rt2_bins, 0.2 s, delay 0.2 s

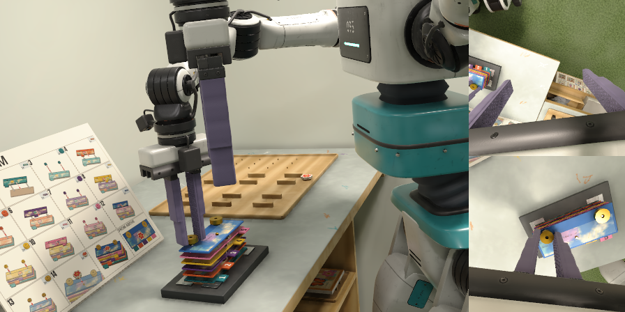R 485 119 97, 0 0 -100, -86 -52 0, 24. L 426 397 290, 0 0 -100, 0 100 0, 128. Base. Camera 447 1102 462, -5 -97 -23, -99 8 -11

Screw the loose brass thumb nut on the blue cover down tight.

0 128 128 128 128 128 207 177 128 128 128 128 128 128 0 128 128 128
